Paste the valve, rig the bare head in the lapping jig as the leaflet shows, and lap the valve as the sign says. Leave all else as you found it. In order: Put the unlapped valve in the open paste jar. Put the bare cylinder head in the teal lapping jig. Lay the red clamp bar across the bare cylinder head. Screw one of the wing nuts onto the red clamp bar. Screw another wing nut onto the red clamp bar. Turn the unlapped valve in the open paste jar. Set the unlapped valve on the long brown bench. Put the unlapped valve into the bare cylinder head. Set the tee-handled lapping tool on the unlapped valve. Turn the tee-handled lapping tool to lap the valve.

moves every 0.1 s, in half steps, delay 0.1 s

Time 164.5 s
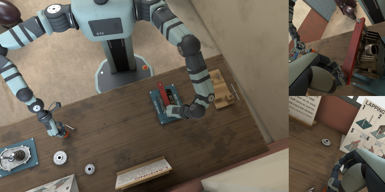C572 R391804302537593504510500401000t514533590i517542591m506537557r492535551e334730379 L526795321500600500597500475009t512470604i520445606m505452604r492464547e539716372

L498462507500408500500t500501500i499500500m500499500
L499472506500382500500t500502500i500498500m500498500
L501486506500374500500t500507500i500495500m500494501r500500503
L501494504500374498500t500508500m500493501r500501505
L501498504500376498500i500498500m501494501
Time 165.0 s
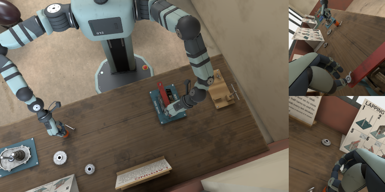C572 R391803303537593504510500401000t514533590i517542591m506537557r492535551e334730379 L526789322499600500587500550013t512472604i519444605m505449604r492466549e535696380

L501500504500376498500i500501500r500500504
L499500504500376498500r500500503
L499498502500382498500
L498496500500388498500
L496498501500390498500
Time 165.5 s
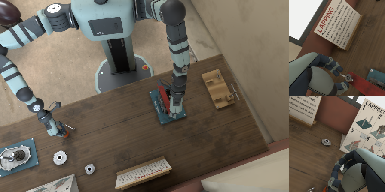C572 R391803303537593504510500401000t514533590i517542591m506537557r492535551e335730379 L526788323500600501485499599023t512478604i520443605m506443605r492466555e511681384

L496500501500388498500
L498504499500384498500
L498510499500380498500e446550458
L498520499500382498500e479562449
L498530500500390500500e492574444
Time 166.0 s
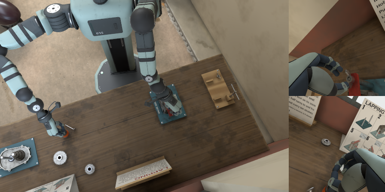C572 R391803303537593504510500401000t514533590i517542591m506537557r492535551e335730379 L525789323500600500413500549023t512478604i520443605m506443605r492466555e494686378

L496534501500412500500
L496526501500446500500
L499516502500486500500t500498500i500502500m500503500
L501506506500530500500t500496500i500503500m500505500
L504500507500568502500i500503500
